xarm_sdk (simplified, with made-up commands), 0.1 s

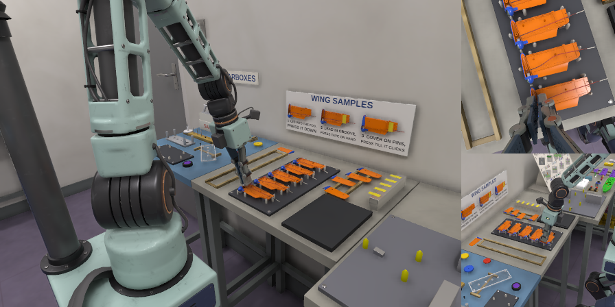R 384 121 42, 23 -6 -97, -5 -100 5, 3. Base. Camera -116 -423 423, 59 71 -38, 75 -66 -7
arm.set_servo_cartesian([384.0, 120.7, 41.5, 176.9, -13.3, -1.9])
arm.set_gripper_position(19)
base.move(0.0, 0.0, 0.0)

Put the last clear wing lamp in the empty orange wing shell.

arm.set_servo_cartesian([381.8, 124.0, 36.3, 176.9, -13.3, -1.9])
arm.set_gripper_position(0)
base.move(0.1, -0.1, 0.0)
